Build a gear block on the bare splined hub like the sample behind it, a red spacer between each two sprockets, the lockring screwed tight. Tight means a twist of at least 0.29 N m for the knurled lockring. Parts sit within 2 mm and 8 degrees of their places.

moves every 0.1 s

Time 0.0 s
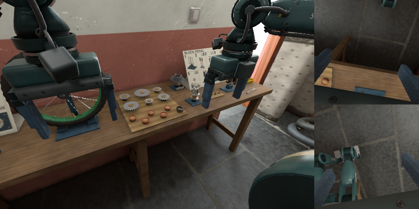C535 R548554332500600499591500541110e609508291 L464548298500600499409500459110e402503257

hold
B501499500
B502497499
B504494497
B507491496
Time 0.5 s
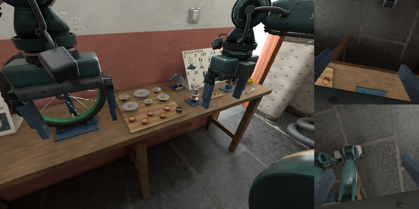C535 R548554332500600499591500541110e609508291 L464548298500600499409500459110e402503257

B509487496
B511484495
B513482493
B515479492
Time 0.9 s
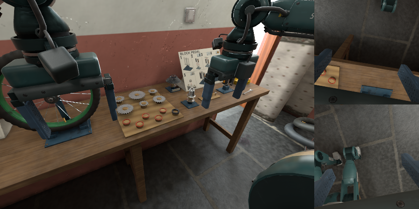C535 R548554332500600500591500541110e609508291 L464548298500600499409500459110e402503257

B517477491
B519474490
B521472489
B522470489
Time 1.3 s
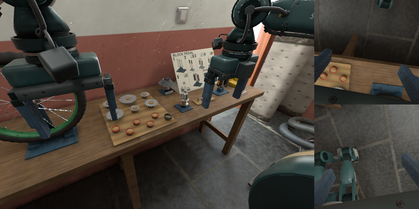C535 R548554332500600500591500541110e611508292 L464548298500600499409500459110e403503259

B523468488
B524465487
B525464486
B526464486
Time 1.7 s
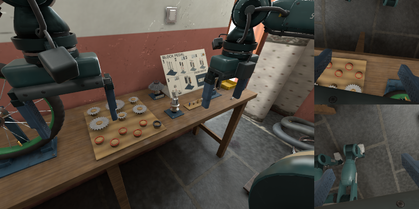C535 R548554332500600499591500541110e609508291 L464548298500600499409500459110e401503257

B527463486
B527462486
B528460485
B528460485
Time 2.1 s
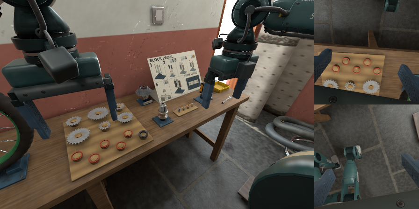C535 R548554332500600499591500541110e609508291 L464548298500600499409500459110e402503257

B529460485
B528461485
B527462485
B527462486
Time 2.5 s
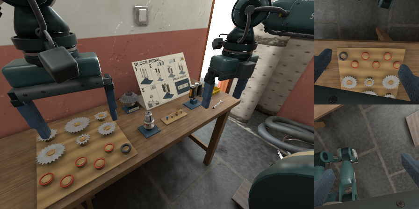C535 R548554332500600499591500541110e609508291 L464548298500600499409500459110e402503257

B527463486
B526464487
B524465487
B524467487
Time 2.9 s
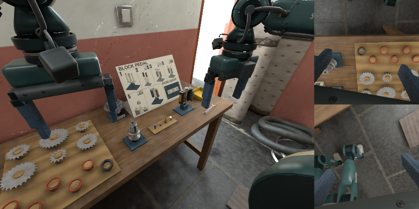C535 R548554332500600499591500541110e609508291 L464548298500600499409500459110e402503257

B523469488
B521471489
B519473490
B518475491
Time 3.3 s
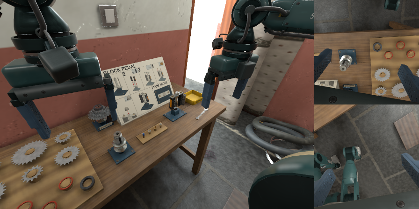C535 R548554332500600499591500541110e609508291 L464548298500600499409500459110e402503257

B516477492
B514480492
B512484493
B510487495
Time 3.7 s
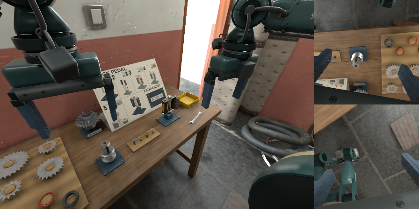C535 R548554332500600499591500541110e609508291 L464548298500600499409500459110e401503257

B508489496
B505492497
B503495498
hold
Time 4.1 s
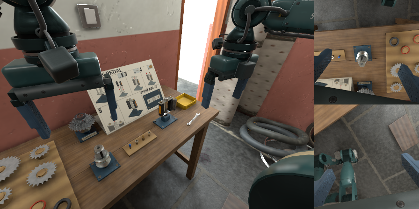C535 R548554332500600499591500541110e609508291 L464548298500600499409500459110e401503257

hold
hold
hold
hold
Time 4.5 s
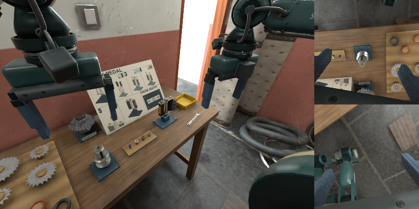C535 R548554332500600499591500541110e609508291 L464548298500600499409500459110e402503257

L493503502500497500500
L483507504500493500500
L471513508500487500500
L462518511500480500500
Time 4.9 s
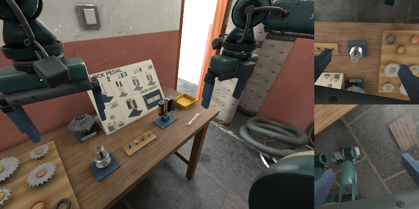C535 R548554332500600499591500541110e609508291 L455552301500600499416500446110e397505255

L456521513500475500500
L453521513500472500500
L451522513500468500500e481510483
L451522513500466500500
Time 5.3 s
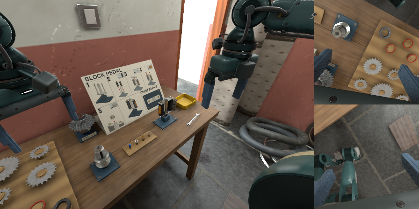C535 R548554332500600499591500541110e609508291 L434561306501600499448500415110e388511248

L452521513501465500500
L453521514501464501500
L452522514500463501500
L452521513500463500500e493509494
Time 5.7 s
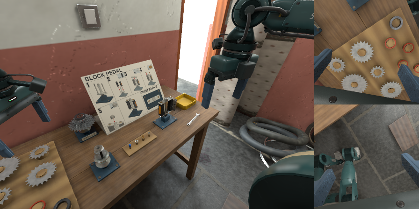C535 R548554332500600499591500541110e609508291 L414571313500600500501500400110e383516244

L452522513500463500500e495507496
L452521513500463500500
L452521513500464500500
L452522514501465501500
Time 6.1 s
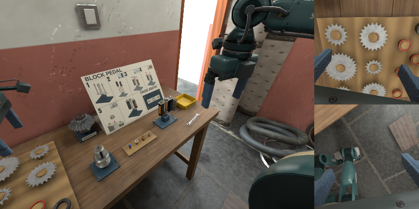C535 R548554332500600499591500541110e609508291 L392580318501600499554499416110e381520244

L453521514501467501500
L453522513500468501500
L453524513500470500500
L456527513500474500500
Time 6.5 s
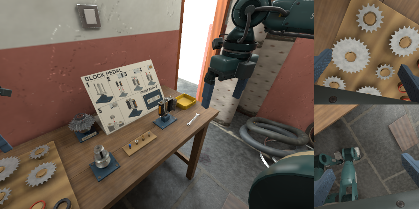C535 R548554332500600499591500541110e609508291 L372591324501600499587499450110e382527249

L465533511500480501500
L474538508501485501500
L486537505501492501500
L495532503
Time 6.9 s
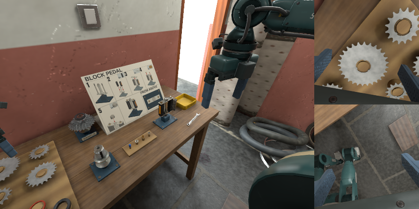C535 R548554332500600499591500541110e609508291 L362606327500600500595500468110e386537256

L500523502
L500514501
L501507500
hold
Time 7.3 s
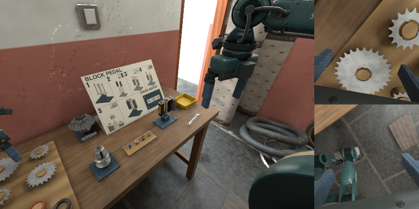C535 R548554332500600499591500541110e609508291 L362612327500600500594500467110e386541257

L500500500
hold
hold
L500506497500499500500
L500511494
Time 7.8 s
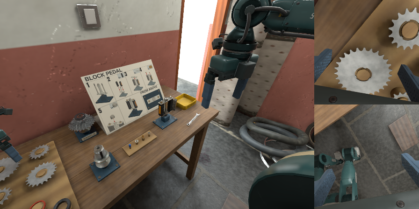C535 R548554332500600499591500541110e609508291 L362613327500600500595500468110e386542257

L499514493500498500500
L499515494500498500500
L499514495
L499512497500499500500
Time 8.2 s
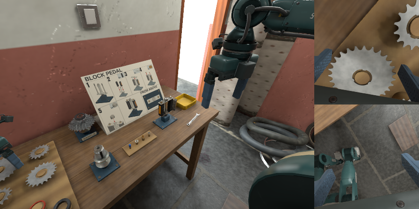C535 R548554332500600499591500541110e609508291 L362619324500600500595500470110e384544255

L499510497
L499508497
L499505497
L499503497
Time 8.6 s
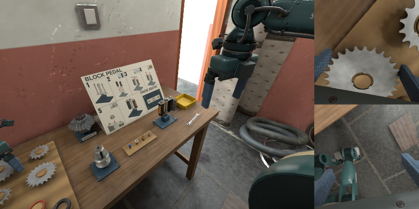C535 R548554332500600499591500541110e609508291 L361622323500600500596500470110e384545254

hold
L500500499
L500500500500500500460
L500500500500500500460
